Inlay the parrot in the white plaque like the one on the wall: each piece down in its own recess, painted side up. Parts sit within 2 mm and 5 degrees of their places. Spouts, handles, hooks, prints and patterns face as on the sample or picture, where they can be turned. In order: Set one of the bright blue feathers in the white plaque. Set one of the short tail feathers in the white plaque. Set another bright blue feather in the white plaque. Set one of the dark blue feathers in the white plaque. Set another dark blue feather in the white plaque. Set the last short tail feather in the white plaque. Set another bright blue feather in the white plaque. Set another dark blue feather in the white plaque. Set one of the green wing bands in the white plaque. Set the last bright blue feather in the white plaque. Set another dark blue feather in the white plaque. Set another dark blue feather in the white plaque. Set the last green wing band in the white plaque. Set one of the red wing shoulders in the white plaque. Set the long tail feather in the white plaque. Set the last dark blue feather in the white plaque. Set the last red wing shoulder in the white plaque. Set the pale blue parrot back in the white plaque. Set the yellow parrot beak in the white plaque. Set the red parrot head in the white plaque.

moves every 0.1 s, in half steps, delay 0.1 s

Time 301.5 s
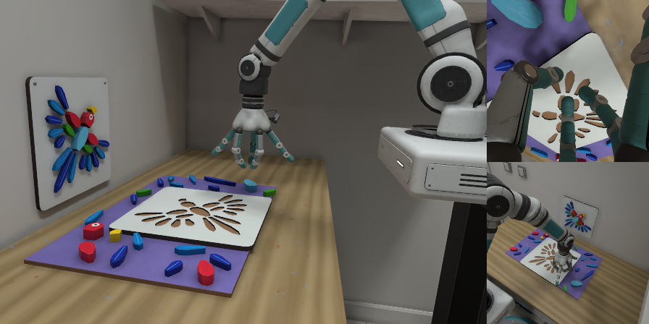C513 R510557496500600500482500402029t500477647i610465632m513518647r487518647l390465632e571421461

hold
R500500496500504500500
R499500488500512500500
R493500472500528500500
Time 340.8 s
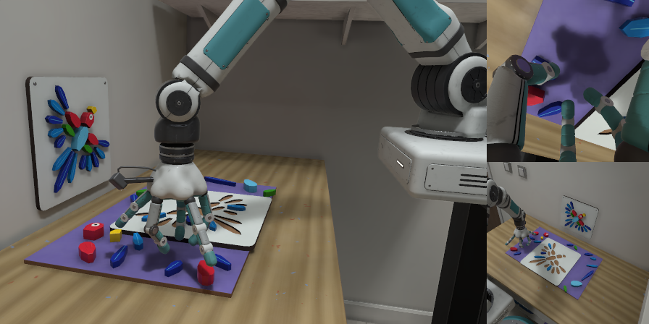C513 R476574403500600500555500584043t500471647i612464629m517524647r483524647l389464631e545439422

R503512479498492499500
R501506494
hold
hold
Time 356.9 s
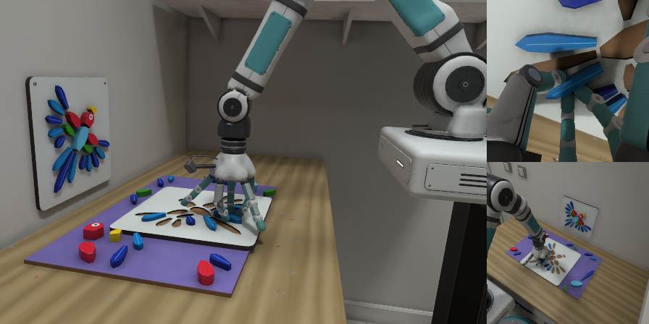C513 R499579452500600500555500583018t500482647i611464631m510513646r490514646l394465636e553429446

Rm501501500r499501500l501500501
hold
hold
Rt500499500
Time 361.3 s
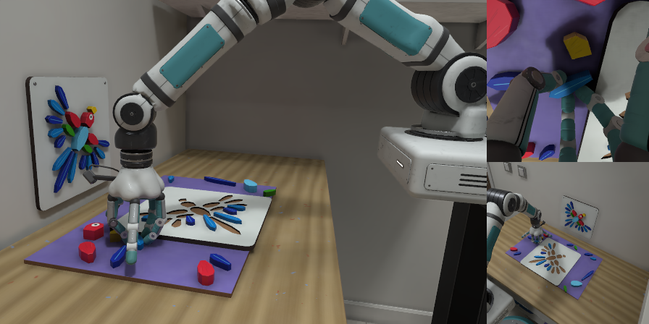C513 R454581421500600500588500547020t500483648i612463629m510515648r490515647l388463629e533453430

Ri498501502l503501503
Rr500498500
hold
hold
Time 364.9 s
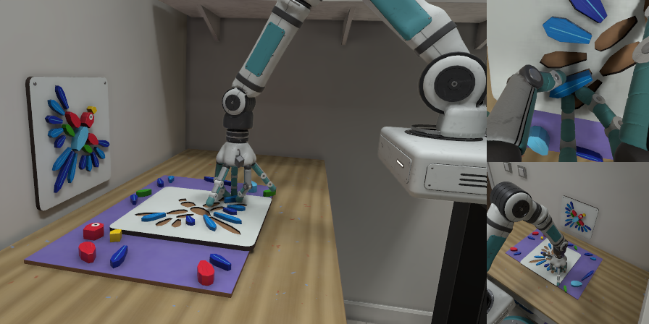C513 R501579487500600500435500576020t500483647i610464632m510515646r490515647l391464632e554432463

Rr499501500
Rt500499500m501501500r499501500
Rt500499500m501501500r499501500
hold
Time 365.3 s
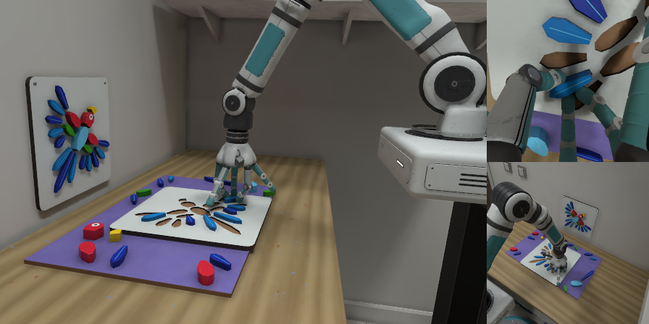C513 R501579487500600500435500576022t500482647i610464632m510516646r489516647l391464632e554432463

Rt500499500m500499500
hold
hold
R500492500
R497484503500504500500
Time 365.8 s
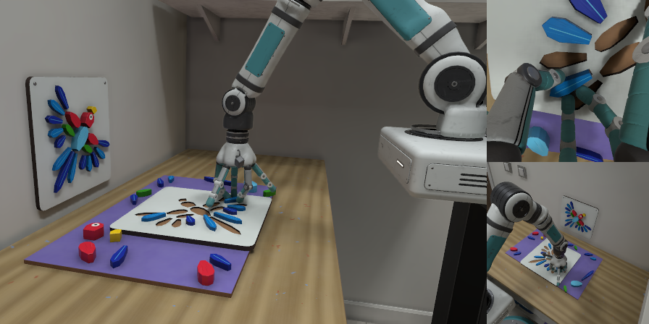C513 R501579487500600500435500576023t500481647i610464632m511515646r489516647l391464632e554432463

R488476508500514500500i501500499l499500499
R476474518500526500500t500499500i502499498m501502500r499501500l498499498
R453478531500548500500t500497500m502503501r498502500l497499497
R434484542500568500500i503499497
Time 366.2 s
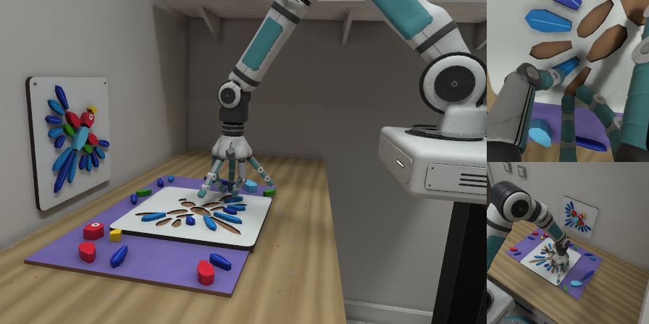C513 R497574489500600500447500585024t500480647i610464632m511516646r488517647l390464631e555431463

R420492549500580500500m502502500
R414496553499586502500m501501500
R411498554499590502500i503499497
R411498554500592500500
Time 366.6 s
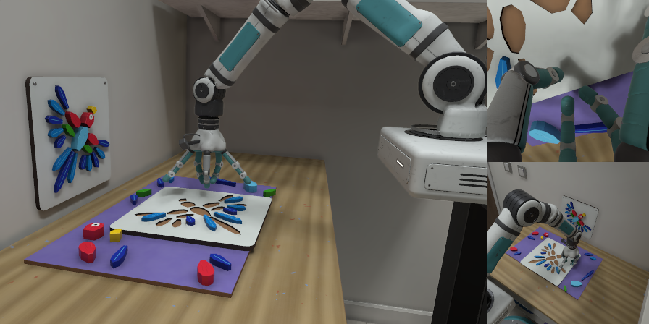C513 R479572500500600500505500600029t500478647i611464631m513518647r487518647l388463630e548440467

R411498554502592501500
R413498555501590503500
R418500553501584503500
R423502548502578501500
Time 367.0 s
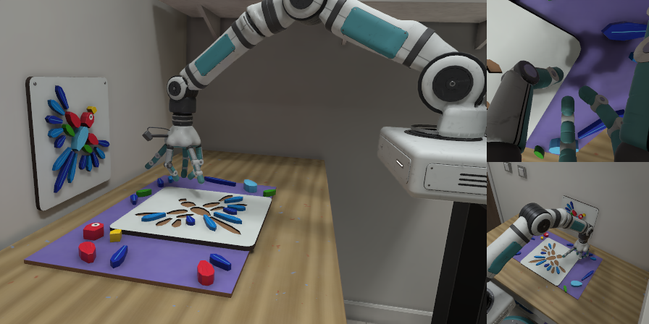C513 R459573512501600499567500574029t500478647i612464630m513518647r487518647l388463629e539455473

R431508541502570501500
R439514536501560503500
R460516525501542503500
R481514513501522503500
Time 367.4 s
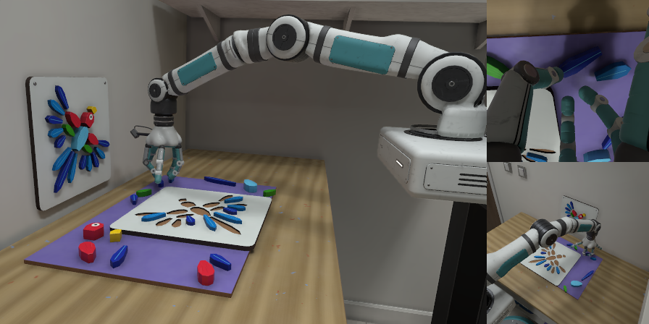C513 R445576521501600499594499533029t500478647i612464630m513518647r487518647l388463629e532477478

R493506506501508503500
hold
hold
hold
hold
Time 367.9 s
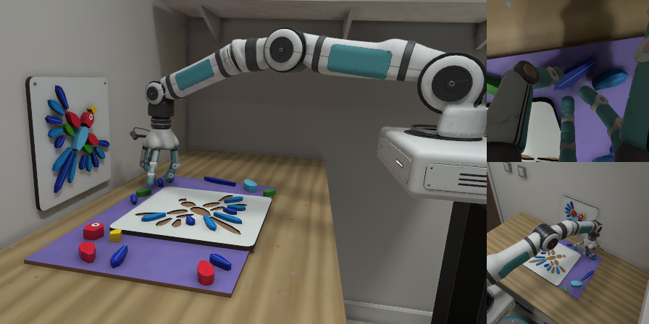C513 R443577522500600500596500527029t500478647i612464630m513518647r487518647l388463629e530483479

hold
R502496496
hold
hold
hold
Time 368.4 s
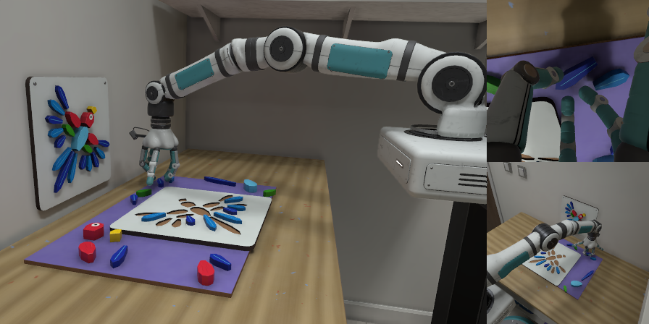C513 R443577522500600500596500527029t500478647i612464630m513518647r487518647l388463629e530483478

R502502501
R502506501
R503510499500502500500
R503512499
R503512499
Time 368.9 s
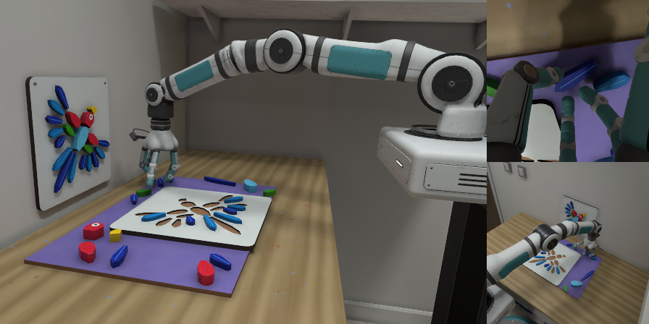C513 R443578522500600500596500527029t500478647i612464630m513518647r487518647l388463629e530484478

R503508499
hold
hold
Rt500502500i501500499m499498500r502498500
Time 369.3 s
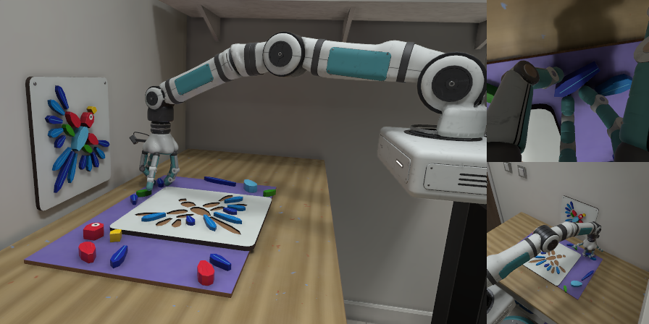C513 R443581522500600500596500526029t500478647i612464630m513518647r487518647l388463629e530486479

Rt500506500m497496500r504495500
Rm497496500
Rt500506500m497496500r504495500
Rt500501499m496495499r501498499
Rt500502498i501499499m499498498r501497498l501500501
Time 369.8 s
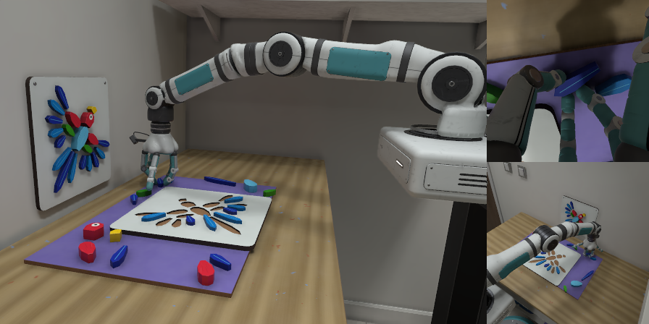C513 R443581522500600500596500526020t500483648i611464631m511515647r490515648l388463629e530486479

Ri501500499m499499498l502501502
Ri500500499m500500499r500499499l503501503
Ri499500500
Ri498501502m500498500l502501502
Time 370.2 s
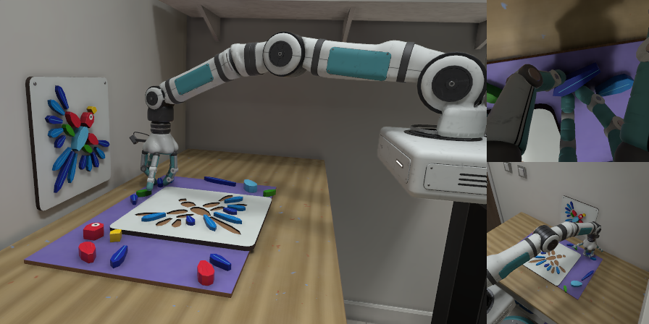C513 R443581522500600500596500526019t500482647i611464631m510515646r490514647l389464631e530486479

Rl501500500
R503498499500498500500
R505492498500494500500l501500500
R513484495500488500500
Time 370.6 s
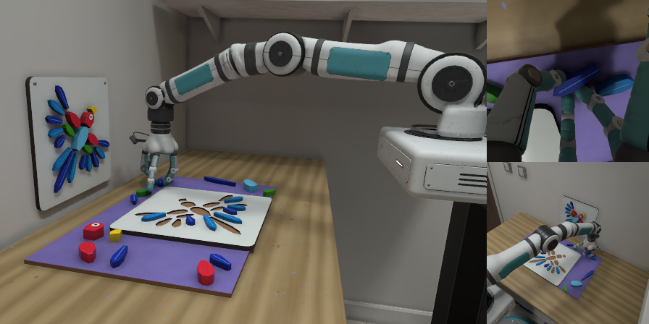C513 R443581522500600500596500527020t500482647i609465633m510515647r490514647l392465633e530486479

R528476487500468500500
R543474478500446500500
R560478470500426500500
R571484465500412500500
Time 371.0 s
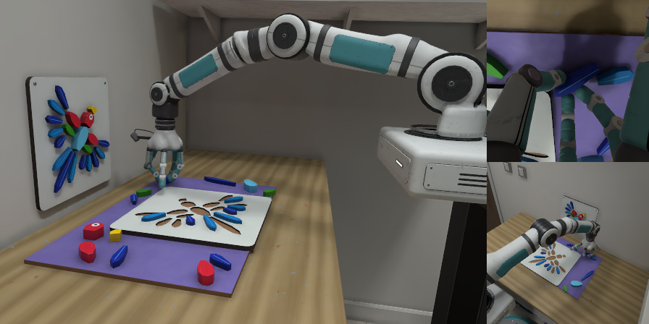C513 R448577519500600500587500549020t500482647i609465633m510515647r490514647l392465633e532473477

R577492463500406500500
R578496461500404500500
R578498461501404498500
R575498462499404497500
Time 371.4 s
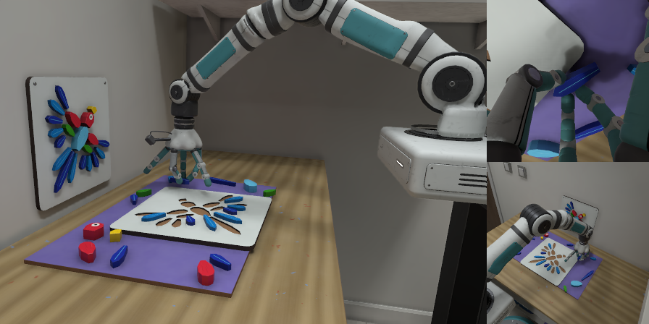C513 R464575511499600500536500593020t500482647i609465633m510515647r490514647l392465633e540454473

R575500462499404497500
R577500463498404499500
R577498463500404500500
R574498464500408500500
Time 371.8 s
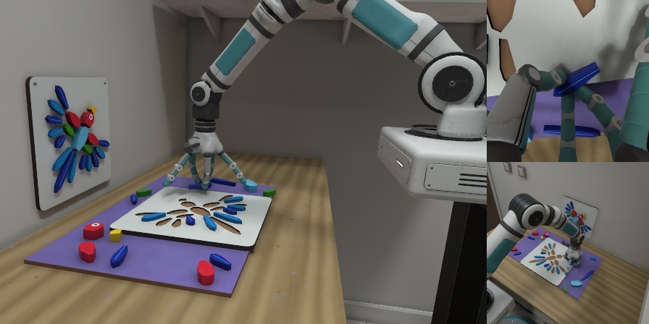C513 R480575503500600500465500594020t500482647i609465633m510515647r490514647l392465633e547442470

R563500468499420497500
R551504475499436497500
R534506485500458500500
R517506492500480500500
